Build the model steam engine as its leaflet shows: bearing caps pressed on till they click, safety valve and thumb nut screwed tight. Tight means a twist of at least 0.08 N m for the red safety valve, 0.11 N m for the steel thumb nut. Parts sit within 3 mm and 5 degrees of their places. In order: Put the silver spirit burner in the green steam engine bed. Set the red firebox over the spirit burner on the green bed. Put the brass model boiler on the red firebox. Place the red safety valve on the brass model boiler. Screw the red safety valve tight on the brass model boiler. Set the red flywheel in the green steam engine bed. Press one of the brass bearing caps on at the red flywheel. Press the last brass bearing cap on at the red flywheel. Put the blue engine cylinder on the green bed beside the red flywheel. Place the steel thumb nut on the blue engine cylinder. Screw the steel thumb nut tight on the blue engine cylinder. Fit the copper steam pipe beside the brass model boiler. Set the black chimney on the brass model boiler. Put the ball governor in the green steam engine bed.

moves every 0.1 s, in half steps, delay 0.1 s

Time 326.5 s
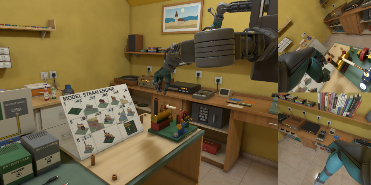C513 R630480636451587498559535573096t515488623i521606624m504606625r487607622e720434576 L527552493493600496544500410033t515478624i524429626m506429625r490460566e546497382

hold
hold
hold
hold
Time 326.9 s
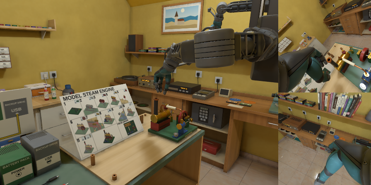C513 R630480636451587498559535573096t515488623i521606624m504606625r487607622e720434576 L527552493493600496544500410033t515478624i524429626m506429625r490460566e545497382

hold
hold
hold
hold
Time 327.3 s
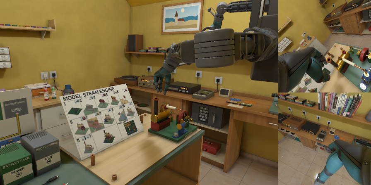C513 R630480636451587498559535573096t515488623i521606624m504606625r487607622e720434576 L527552493493600496544500410033t515478624i524429626m506429625r490460566e545497382

done
